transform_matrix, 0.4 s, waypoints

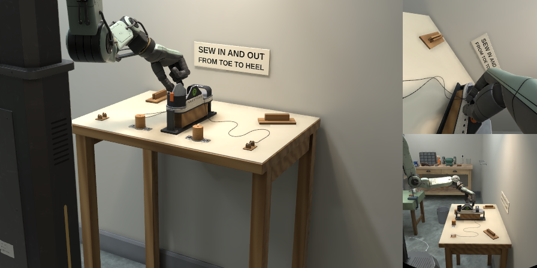R 594 91 904, 8 -45 -89, 99 -4 11, 1, tips 19 41 149, 21 71 151, 8 53 89, -13 48 79. Base. Camera -889 -977 1380, 79 52 -33, 55 -83 1
matrix: 0.085 0.993 0.081 0.594 0.893 -0.040 -0.448 0.091 -0.442 0.110 -0.890 0.904; gripper: 0.001; thumb: 0.019 0.041 0.149; index: 0.021 0.071 0.151; middle: 0.008 0.053 0.089; ring: -0.013 0.048 0.079
base: 0.000 0.000 0.000

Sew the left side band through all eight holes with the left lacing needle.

matrix: 0.086 0.993 0.083 0.594 0.893 -0.040 -0.448 0.088 -0.442 0.112 -0.890 0.899; thumb: 0.019 0.041 0.148; index: 0.021 0.071 0.150; ring: -0.013 0.049 0.079
